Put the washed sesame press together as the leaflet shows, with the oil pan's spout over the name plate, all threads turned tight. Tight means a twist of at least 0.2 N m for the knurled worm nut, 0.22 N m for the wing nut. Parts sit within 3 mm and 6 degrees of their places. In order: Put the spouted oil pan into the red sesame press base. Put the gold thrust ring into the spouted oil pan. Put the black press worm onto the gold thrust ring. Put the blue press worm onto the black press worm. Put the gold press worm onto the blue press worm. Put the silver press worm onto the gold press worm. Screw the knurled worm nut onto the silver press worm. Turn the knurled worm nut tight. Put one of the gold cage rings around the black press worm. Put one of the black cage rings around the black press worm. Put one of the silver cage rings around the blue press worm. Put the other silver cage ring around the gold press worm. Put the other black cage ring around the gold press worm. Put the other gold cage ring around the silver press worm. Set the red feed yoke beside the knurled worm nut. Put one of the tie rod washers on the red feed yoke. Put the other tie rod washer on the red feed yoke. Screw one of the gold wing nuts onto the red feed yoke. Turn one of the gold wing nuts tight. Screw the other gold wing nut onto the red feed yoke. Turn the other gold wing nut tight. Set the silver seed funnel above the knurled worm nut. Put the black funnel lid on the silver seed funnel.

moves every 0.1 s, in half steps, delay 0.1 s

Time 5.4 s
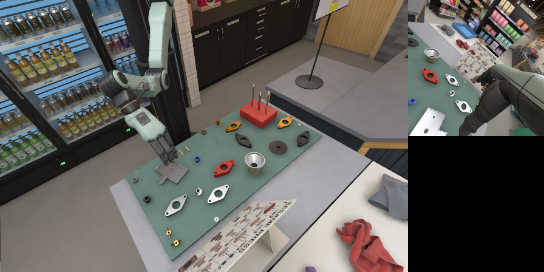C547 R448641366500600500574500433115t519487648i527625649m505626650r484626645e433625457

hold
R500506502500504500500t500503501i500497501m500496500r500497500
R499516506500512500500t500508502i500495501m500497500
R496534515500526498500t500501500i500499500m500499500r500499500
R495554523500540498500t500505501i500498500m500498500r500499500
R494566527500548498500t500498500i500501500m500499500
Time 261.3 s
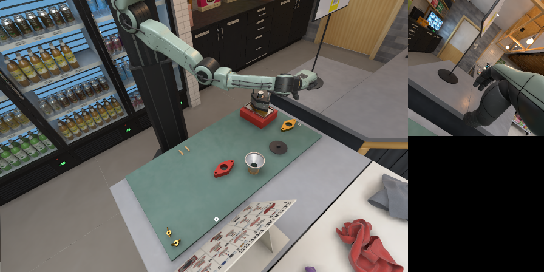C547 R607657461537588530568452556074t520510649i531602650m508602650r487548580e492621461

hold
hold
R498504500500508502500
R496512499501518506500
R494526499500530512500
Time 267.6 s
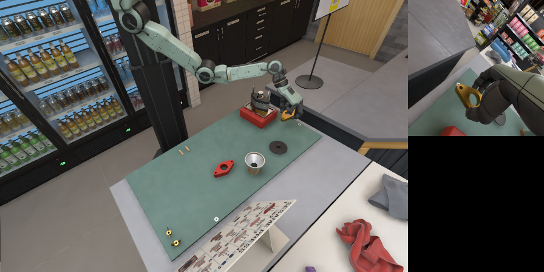C547 R596689459496600495574500433049t520521649i531589650m508589650r486551568e489638490

R472436534500454502500
R467428541500450502500
R466422547500446500500
R464418549502442500500
R462416549502442502500
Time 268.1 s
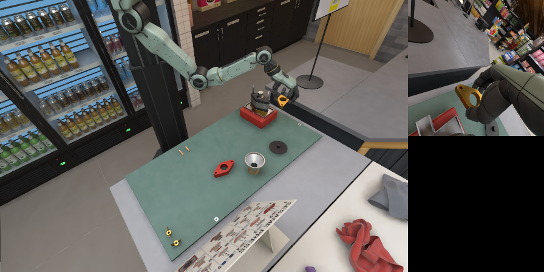C547 R588672470499600493596499474049t520521649i531589650m508589650r486551568e480647490

R462418547502442502500
R465428541502442502500
R464438531500442502500
R457450522500442502500
R445464509502444502500
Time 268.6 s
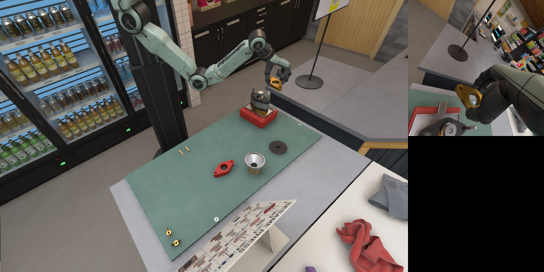C547 R577653481503600492596500529049t520521649i531589650m508589650r486551568e480646487

R428482491502448502500
R423496480502454502500
R443504479502468502500
R470504486502482502500
R489502493
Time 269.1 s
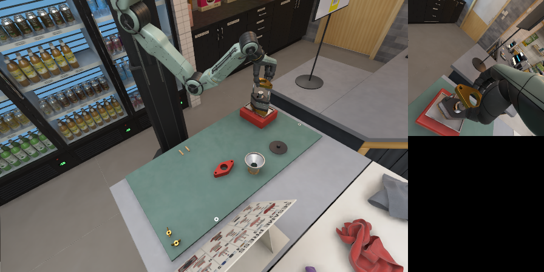C547 R561651478506600494577499564049t520521649i531589650m508589650r486551568e475648480

R498500498
R498498500500500502500
R498496500
hold
hold
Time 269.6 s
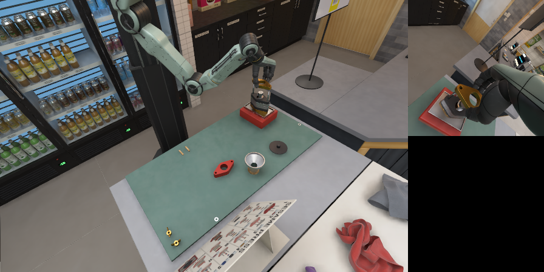C547 R560651478505600495576500565049t520521649i531589650m508589650r486551568e475648479

hold
hold
R500500500
R500504500498498500500
R500508500
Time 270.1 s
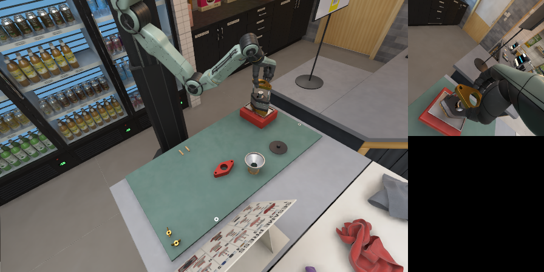C547 R560652478504600495576500566049t520521649i531589650m508589650r486551568e475648479

R500508500
R500506500
R500506500
R500508500
R498508500
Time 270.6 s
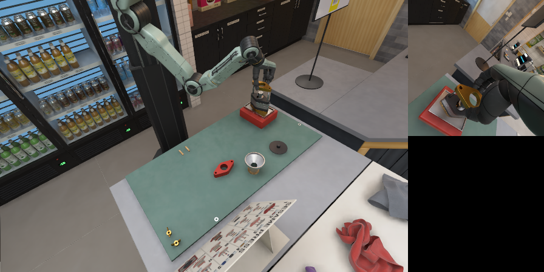C547 R560655478504600494575501566049t520521649i531589650m508589650r486551568e474649479

R498506500
R498506500
R498504500
R500502500
hold
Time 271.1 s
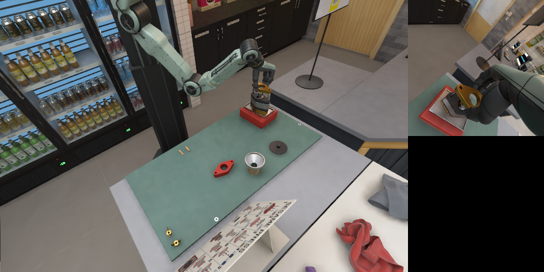C547 R560657478504600494575501566049t520521649i531589650m508589650r486551568e473650480

hold
R498496500
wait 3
R498496500
hold
hold
R498502500
R498512500
R498528500
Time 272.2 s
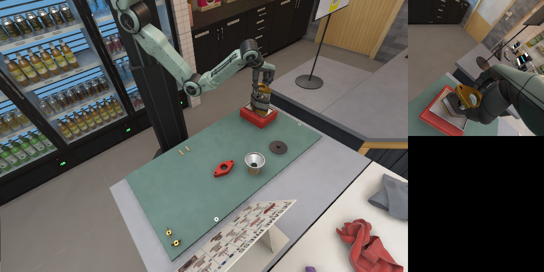C547 R560658478504600494575501566049t520521649i531589650m508589650r486551568e472650480

R500538500
R500536500
R498530500498500500500
R498520500
R498512500500500500500
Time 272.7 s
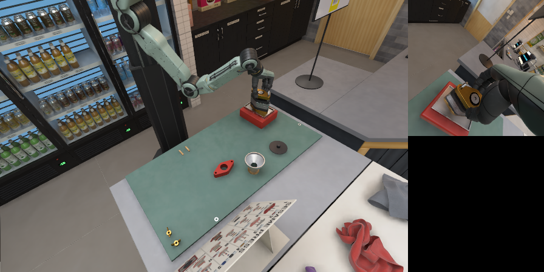C547 R560668478504600494575501566049t520521649i531589650m508589650r486551568e469653481

R498504500
hold
hold
hold
R500500500t500521496i499490498m500490497
Rt499500500i500499500m500499500
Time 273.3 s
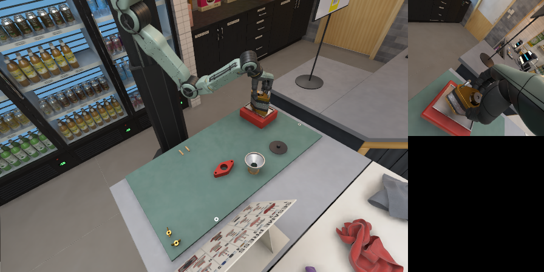C547 R560670478504600494575501566049t520521649i531589650m508589650r486551568e468654482

Rt500499500i500501500m500501500
hold
Rt500501500i500501500m500501500
Rt500500499i500501500m500501500
Rt500496500i500505500m500505500r500500501
Rt500493500i499508500m500508500r500498505
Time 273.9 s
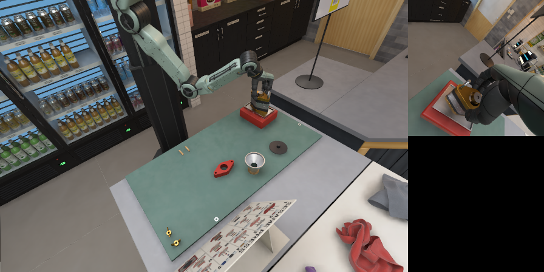C547 R560670478504600494575501566055t519517648i531592650m508592650r486551568e468654482

Ri499507500m500507500r501499506
Rt500498500r501499507
Ri500501500r500499506
Rt500501500r500499505
Rr500499503
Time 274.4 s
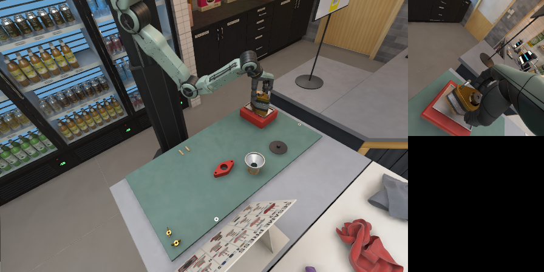C547 R560670478504600494575501566068t519512649i531599650m508599650r486549577e468654482

hold
Rr500500501
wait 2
R498484500t500497500i500504500m500503500
R498464500
R500434500m500503500
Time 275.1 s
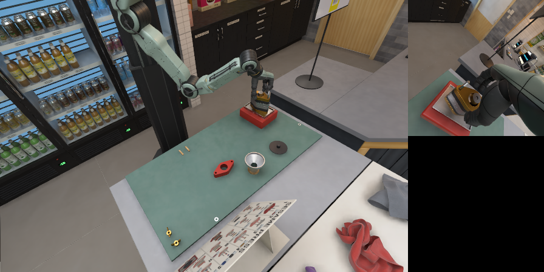C547 R560667478504600494575501566071t519511649i531601650m509601650r487549580e468654482

R500414498
R492410487500502500500
R484424472500506502500
R476464459500518502500
R469504450500530500500
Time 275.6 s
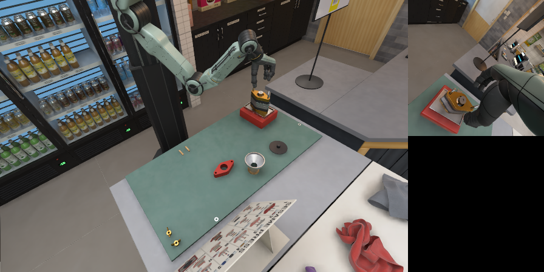C547 R558647473504600493578501563074t519510649i531603650m509603650r487549580e476647477

R464528440500536500500
R459536433500538500500
R456540429500538500500
R456540429500538500500
R456540429500536500500
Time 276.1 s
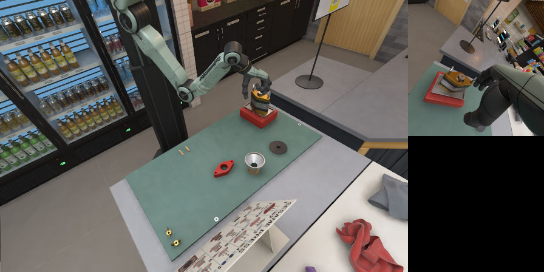C547 R547655455502600493595501532074t519510649i531603650m509603650r487549580e464654475

R456540427498536500500
R458540427498536500500
R458538429498538500500
R456538429498538500500
R456540429498536500500
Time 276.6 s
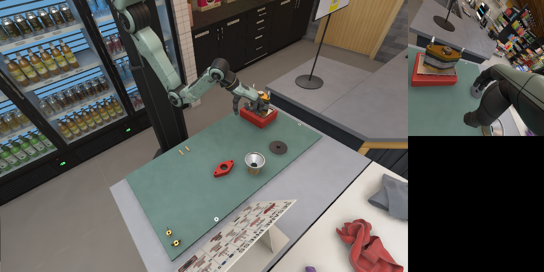C547 R535666435499600493600500497074t519510649i531603650m509603650r487549580e451661475

R456540429500536500500
R458540429500536500500
R458540429498538500500
R458538427498538500500
R456538429498536500500
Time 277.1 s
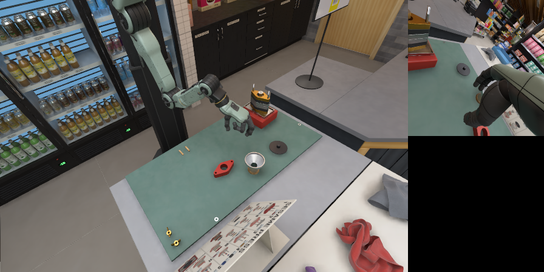C547 R523677415498600494592500462074t519510649i531603650m509603650r487549580e441664475

R458538429498536500500
R458540427498538500500
R458540429498538500500
R459538431498536500500
R461534437498532500500
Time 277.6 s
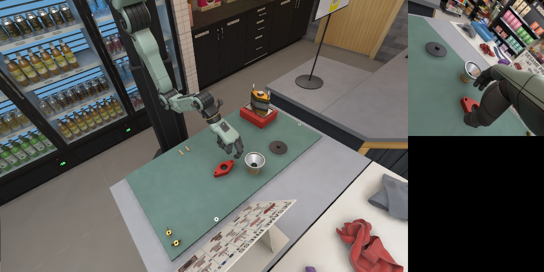C547 R511688395496600496573500432075t519510649i531603650m509603650r487549580e437665474

R472526453498524500500
R484516470498516502500
R494506487
R499502496
R500500500
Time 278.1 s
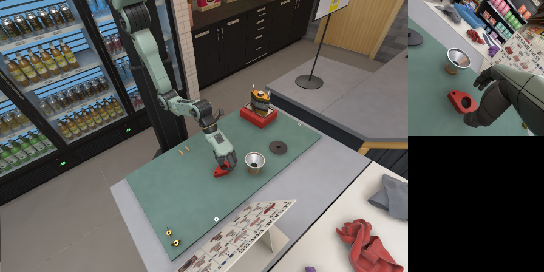C547 R505693386494600496561500421075t519510649i531603650m509603650r487549580e436665472

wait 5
R502500500
hold
hold
hold
R500512500
R500528500
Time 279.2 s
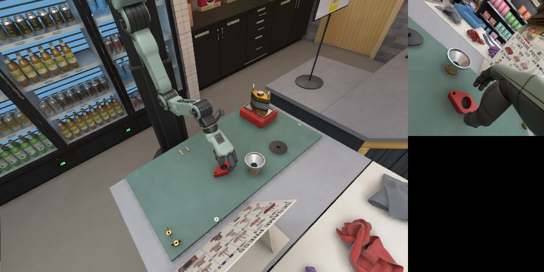C547 R505693386494600496561500421075t519510649i531603650m509603650r487549580e436665472

R500544500500500498500
R500552500
R498544502
R500528502
R500514500
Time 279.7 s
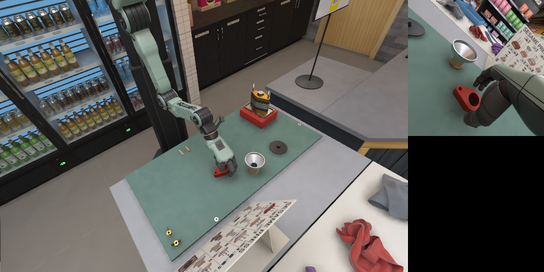C547 R505704386495600496561500421075t519510649i531603650m509603650r487549580e434666475

hold
hold
hold
Rt500504500i500497500m500496500
Rt500506500i500495500m500495500
Ri500495500m500495500
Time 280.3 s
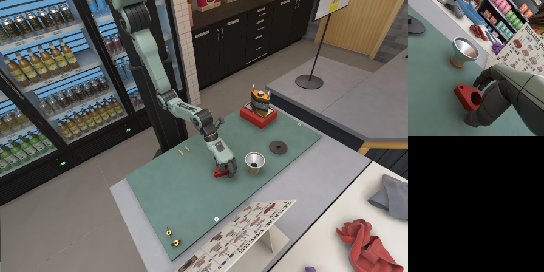C547 R505706386495600496561500421071t519511649i531601650m508601650r487549580e434666475

Rt500505500i500495500m500495500
Rt500504500i500495500m500495500
Rt500504500i500495500m500495500
Rt500504500i500495500m500495500
Rt500504500i500495500m500495500
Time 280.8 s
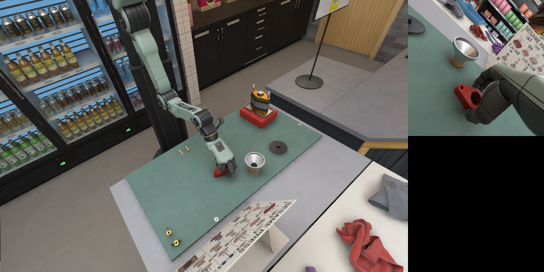C547 R505706386495600496561500421056t519518649i531593650m508593650r487549580e434666475

Rt500499500i500495500m500498500
Rt501506500i500497500m500496499
Rt502523496i499490498m499489497r500500497
Rt503537490i498483496m499483494r500500496
Rt503540488i498481495m499481493
Rt503541488i498479495m499479493r500500497
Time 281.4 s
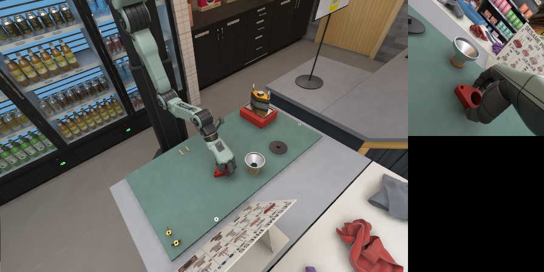C547 R505706386495600496561500421050t520521648i531590650m508590650r487549576e434666475

Rr500500497
Rr500500497
Rr500501497
hold
Rr500501497
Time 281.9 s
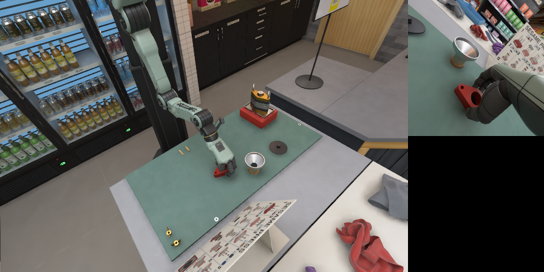C547 R505706386495600496561500421049t519522649i531590650m508590650r487549572e434666475

hold
R498498498r500501497
hold
hold
hold
R500482498
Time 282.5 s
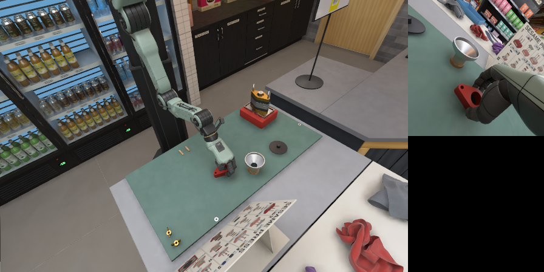C547 R505706386495600496561500421049t520522649i531590650m508590650r486551568e434666475

R500464502
R510436513
R516416526500496500500
R523420537500482500500
R528440547500468500500
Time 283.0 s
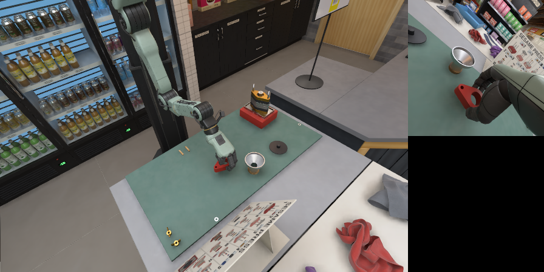C547 R507694388495600496562500421049t520521649i531590650m508590650r486551568e435666474

R534448560500464500500
R541444569500462500500
R544440575500462500500
R544440573502462502500
R544440573502462502500
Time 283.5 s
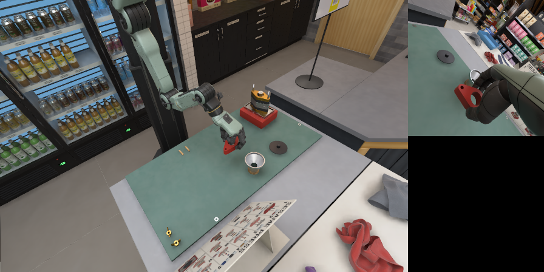C547 R517679405497600493584499446049t519521649i531589650m508590650r486551568e439665475

R544440573502462500500
R544440575502462500500
R544440575502462500500
R542442573502462500500
R541446569502464500500
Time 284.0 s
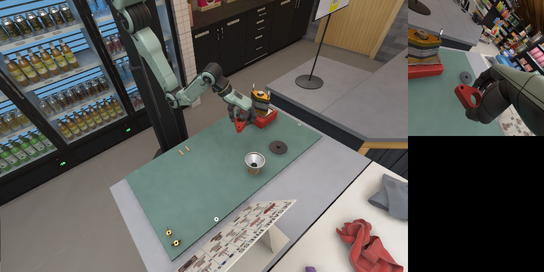C547 R529664425498600493598500479049t519521649i531589650m508590650r486551568e448662473

R539454563502464498500
R536460562502462498500
R539466569502462500500
R545466577500464500500
R547472581500464500500
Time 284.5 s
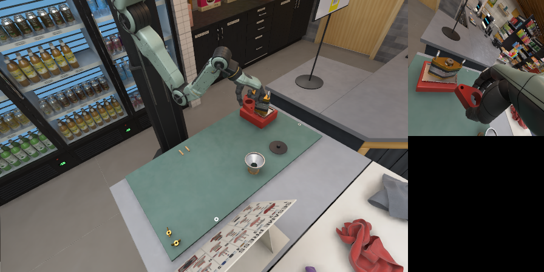C547 R540653444501600493599500515049t519521649i531589650m508590650r486551568e459656471

R549478582502462500500
R547486579502462500500
R542490575502464500500
R540494571502466498500
R537494564502468498500
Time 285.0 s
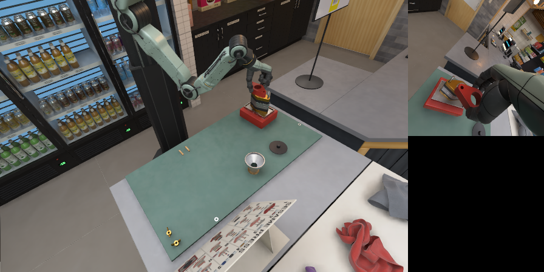C547 R553649466502600494587501548049t519521649i531589650m508590650r486551568e470651475

R527494549502474500500
R518494530500484500500
R506496511500494498500
R500494502
Rt502541487m500480494r500501499
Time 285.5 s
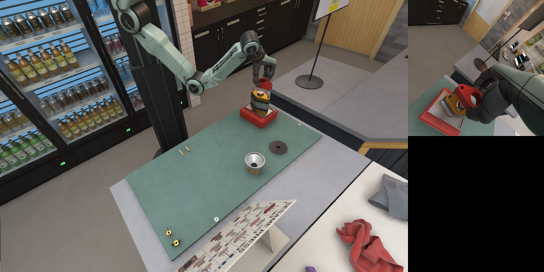C547 R560649477504600494576501565049t519521649i531589650m508590650r486551568e476647478

R498494500
hold
hold
hold
hold
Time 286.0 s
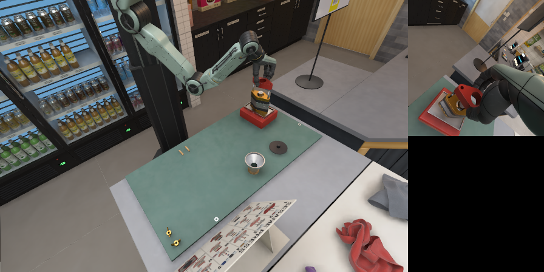C547 R560649477504600495576500565049t519522649i531590650m509590650r486552567e476647478

hold
hold
R498494502
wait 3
R498496500
R498500500
R498502500
R496504503
R496504503
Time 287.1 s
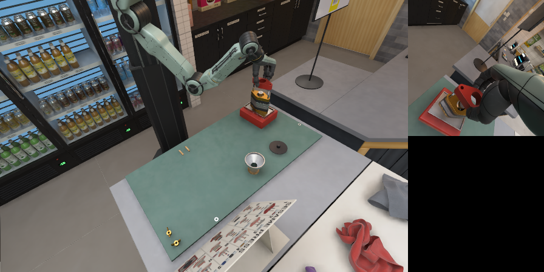C547 R560650477504600495576500565049t519522649i531590650m509590650r486552567e475648479

R498504502500502502500
R498504500
R498504500500500500500
R498504500t504540488
R498504500
